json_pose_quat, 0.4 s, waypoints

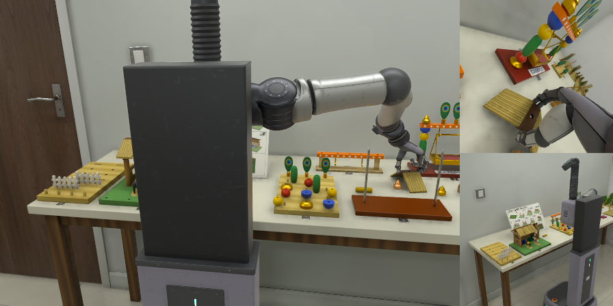R 435 -578 830, 0 0 -100, 20 -98 0, 55, tips 13 6 104, 20 74 105, 5 74 105, -9 34 56. Base. Camera -809 -209 1296, 93 17 -32, 17 -98 -3
{"arm": {"position": [0.435, -0.578, 0.830], "rotation": [0.001, -0.995, -0.102, -0.002], "gripper": 0.055, "thumb": [0.013, 0.006, 0.104], "index": [0.020, 0.074, 0.105], "middle": [0.005, 0.074, 0.105], "ring": [-0.009, 0.034, 0.056]}, "base": [0.000, 0.000, 0.000]}

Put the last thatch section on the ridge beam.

{"arm": {"gripper": 0.037, "thumb": [0.013, 0.015, 0.104], "index": [0.020, 0.071, 0.105], "middle": [0.005, 0.071, 0.105], "ring": [-0.009, 0.034, 0.054]}}
